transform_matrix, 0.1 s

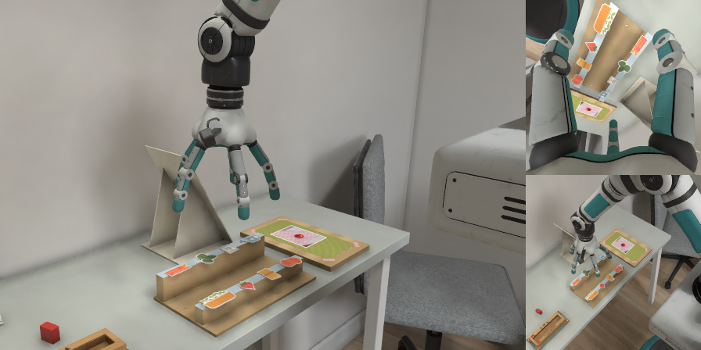R 574 90 187, 4 0 -100, 93 -37 3, 158, tips 0 -90 147, 86 -28 147, 53 73 147, -53 73 147, -86 -28 147. Base. Camera -10 630 451, 65 -71 -28, -74 -68 2
matrix: 0.367 0.929 0.036 0.574 0.930 -0.368 0.003 0.090 0.016 0.032 -0.999 0.187; gripper: 0.158; thumb: 0.000 -0.090 0.147; index: 0.086 -0.028 0.147; middle: 0.053 0.073 0.147; ring: -0.053 0.073 0.147; little: -0.086 -0.028 0.147
base: 0.000 0.000 0.000

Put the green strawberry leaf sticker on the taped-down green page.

matrix: 0.610 0.793 0.008 0.568 0.793 -0.610 0.001 0.120 0.006 0.006 -1.000 0.176; index: 0.085 -0.028 0.147; little: -0.085 -0.028 0.147
